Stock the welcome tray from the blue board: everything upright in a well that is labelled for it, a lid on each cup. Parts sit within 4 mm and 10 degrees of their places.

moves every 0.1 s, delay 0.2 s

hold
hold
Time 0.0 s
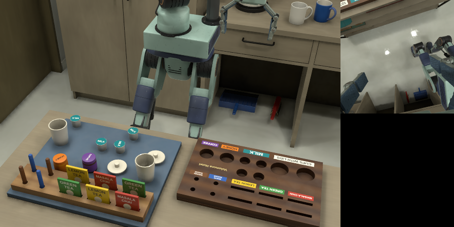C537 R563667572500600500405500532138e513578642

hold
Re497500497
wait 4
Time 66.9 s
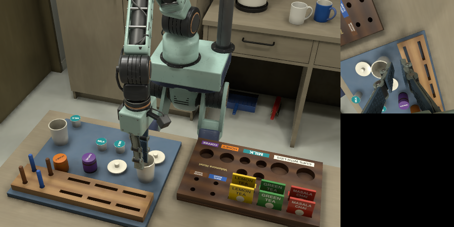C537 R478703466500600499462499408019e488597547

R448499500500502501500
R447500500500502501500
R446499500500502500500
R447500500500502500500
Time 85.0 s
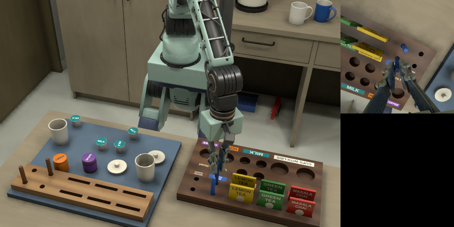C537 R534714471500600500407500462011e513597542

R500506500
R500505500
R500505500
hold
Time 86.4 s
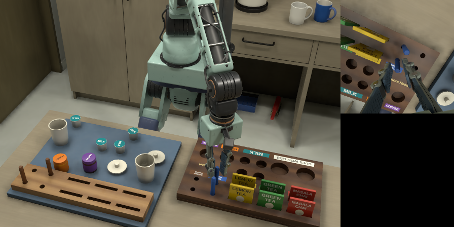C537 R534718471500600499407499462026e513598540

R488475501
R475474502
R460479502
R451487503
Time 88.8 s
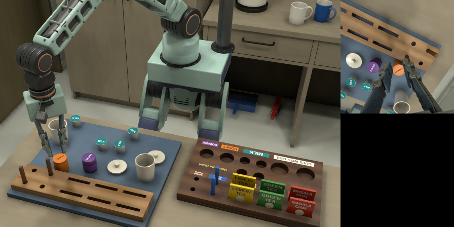C537 R418704479501600500408501461026e465609548

R495504500
hold
hold
hold
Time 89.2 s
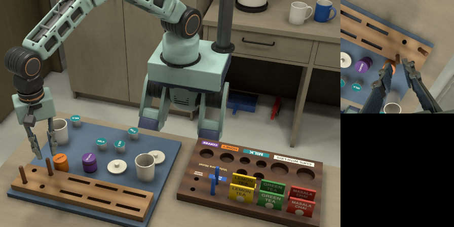C537 R414706479501600500408501461026e463611547

R500500500
hold
R500501500
R500507500
R500513499
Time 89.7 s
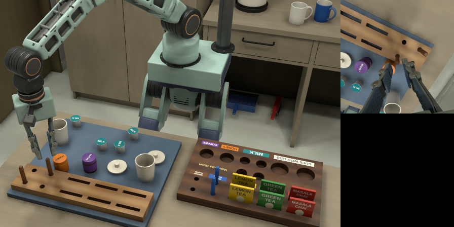C537 R414706479500600500408500461026e463611547

R500517499
R500519500
R500516500
R500511500
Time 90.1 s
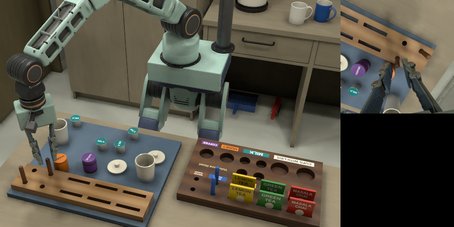C537 R414712479500600500408500461026e462612546

R500506500
hold
hold
hold
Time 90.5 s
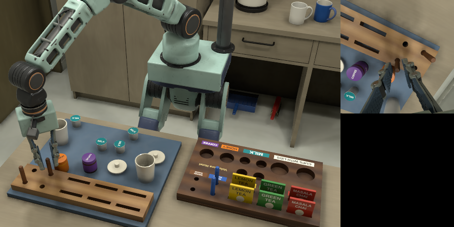C537 R414716479500600500408500461026e461614545

R500499500500500500482
hold
R500500500
hold
hold
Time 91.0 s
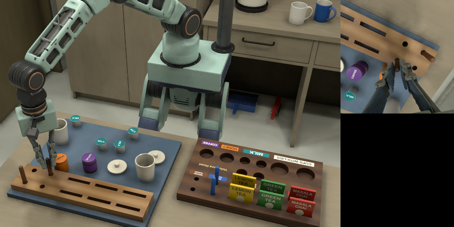C537 R414716479500600500408500461011e461614545

hold
R500496500500500500497
R500489500500500500497
R501480500500500500497
R503474500500500500497
R513471500500500500497
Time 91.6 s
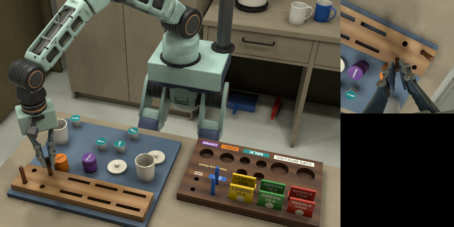C537 R414714479500600500408500461011e462613546

R529470500500500500497
R543474499
R550480499
R553488499
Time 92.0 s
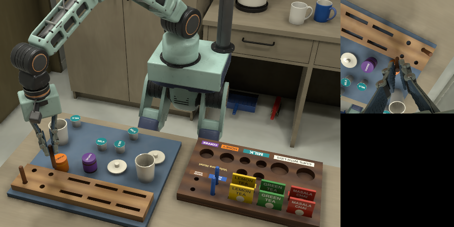C537 R422700479500600499408499461011e470603550

R554492499501500499497
R555494498
R554496498501500499497
R554498499
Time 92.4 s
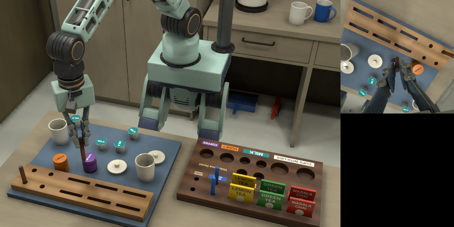C537 R443696478499600499408499461011e479596553

R554499499
R554500499
R554500498500500500497
R555500498
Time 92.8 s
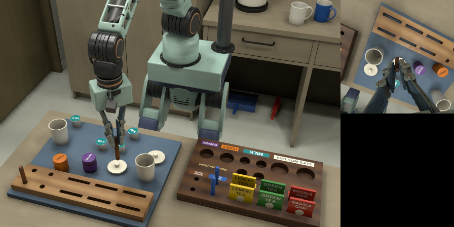C537 R467694477500600500408500461011e489591555

R555500499500500499497
R554503499
R553507499
R551513499
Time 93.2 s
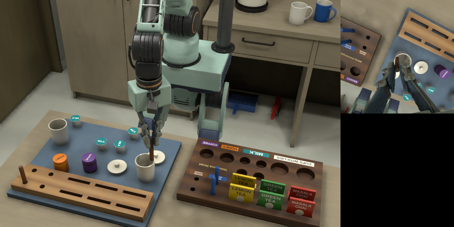C537 R491694476500600499408500462011e498588556

R546520499
R536525499500500500500
R524527499
R513524499
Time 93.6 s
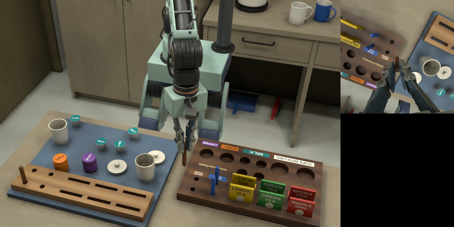C537 R513700475500600500408500462011e505589553

R505518500
R501510500
hold
hold
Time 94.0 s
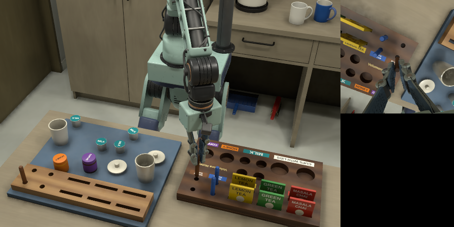C537 R520711475500600500408500461011e507593548

hold
R500501500
R500502500
R499504500
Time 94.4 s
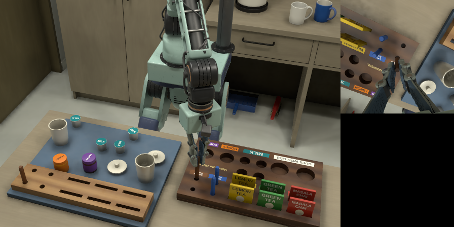C537 R520711475500600499408500462011e507593548

R499505500
R500506500
R500505501
R500505501
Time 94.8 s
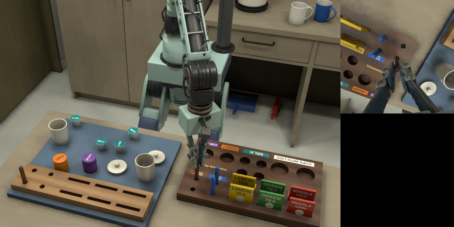C537 R520713475500600500408500462011e507593547

R500506500
R500506500
R500506500
R500506500
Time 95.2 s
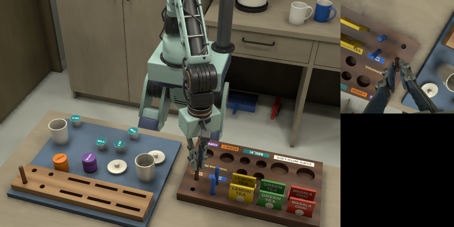C537 R520716475500600500408500462011e507594546

R500505500
R500503500
hold
R500500500500500500497
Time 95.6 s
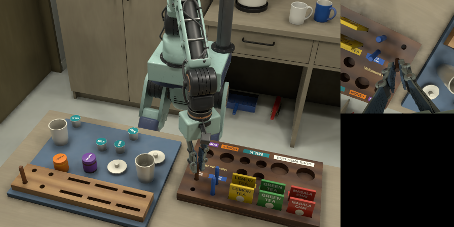C537 R520718475500600499408500462011e507595545

R500500500500500500497
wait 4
R500500500500500500515
hold
hold
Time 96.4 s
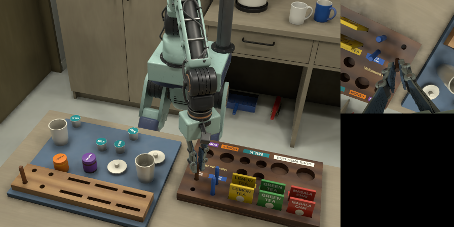C537 R520718475500600499408500462011e507595545

hold
hold
R500495500
R500486500
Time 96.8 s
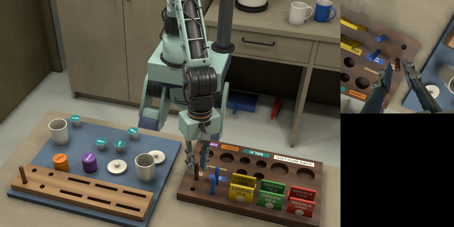C537 R520718475500600499408500462026e507595545

R492476499
R481470499
R467472499
R455480498
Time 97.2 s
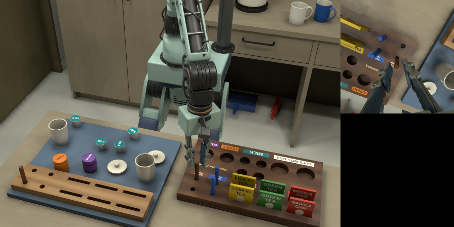C537 R519712475500600499408499461026e507593548

R447488497
R445492497
R446495498
R445497497
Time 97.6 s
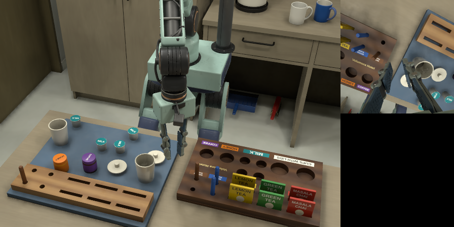C537 R497702474500600499408500462026e498591552

R444498498
R445498498
R445499498
R445500497
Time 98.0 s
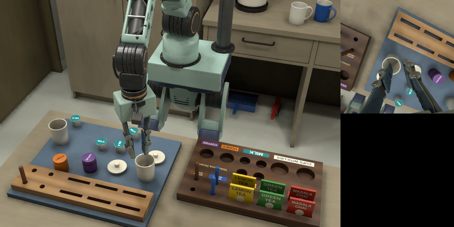C537 R476701474500600500408500462026e491592552

R445501497
R445501497
R445501498
R444501498
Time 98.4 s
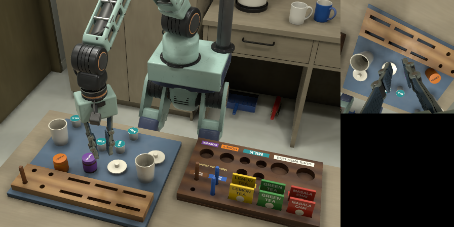C537 R451700473500600500408500462026e481598549

R445502497
R444503497
R445504498
R448505498
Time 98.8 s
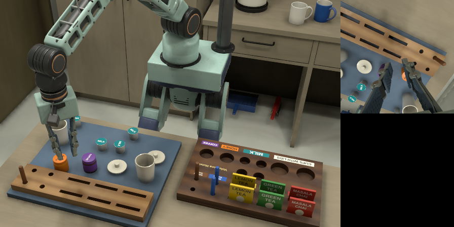C537 R427701472500600500408500462026e470607545

R454506498
R462508498
R473508499
R484509499
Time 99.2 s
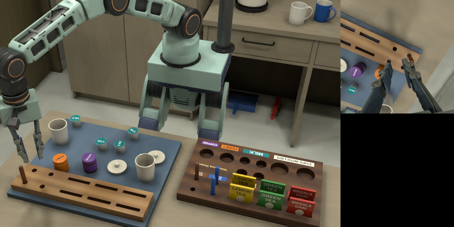C537 R405703472501600501408501461026e458624541

R493506499
hold
hold
hold
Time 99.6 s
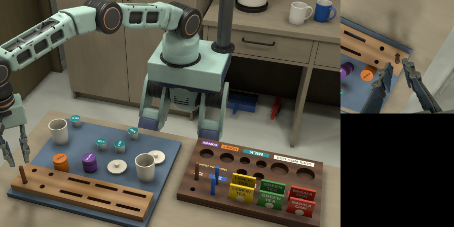C537 R397706471500600500408500461026e454634538

hold
R501506499
R501513498
R501518498
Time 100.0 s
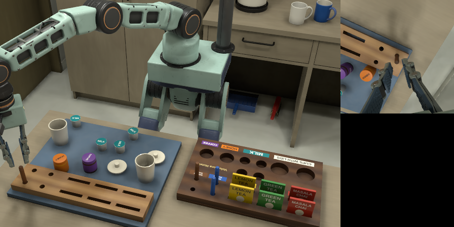C537 R397706471500600500408500461026e454634538

R500520499
R500516500
R500511500
R500505500
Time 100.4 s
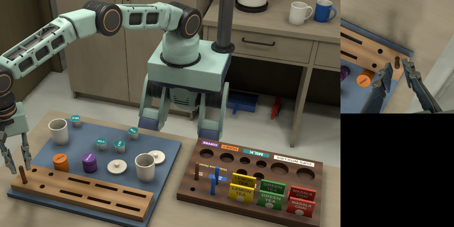C537 R397713471500600500408500461026e453635538

hold
hold
R500500500499500500482
hold
